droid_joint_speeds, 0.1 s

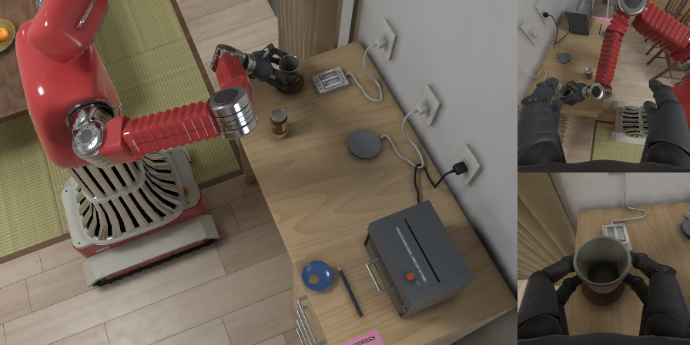R joints 121 21 -124 112 -142 71 26, 658 -77 797, 81 -5 -58, -7 -100 -1, 51, tips 19 -35 147, 18 32 146, -18 33 146, -18 -36 146. L joints 109 30 -44 100 -66 90 -91, 462 18 1153, 3 -74 -67, -99 -9 5, 126, tips 18 74 147, 18 -74 147, -18 -74 147, -18 74 147. Torso joints 244. Camera 276 -1020 2160, 11 43 -90, 93 -36 -6

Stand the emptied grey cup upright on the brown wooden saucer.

[-0.09, -0.04, -0.02, -0.04, -0.08, 0.01, 0.04, 0.71, 0.000, 0.000, 0.000, 0.000, 0.000, 0.000, 0.000, 0.000, 0.000, 0.000, 0.000, 0.000, 0.00, 0.00, 0.00, 0.00, 0.00, 0.00, 0.00, 0.00, 0.000, 0.000, 0.000, 0.000, 0.000, 0.000, 0.000, 0.000, 0.000, 0.000, 0.000, 0.000, 0.000]
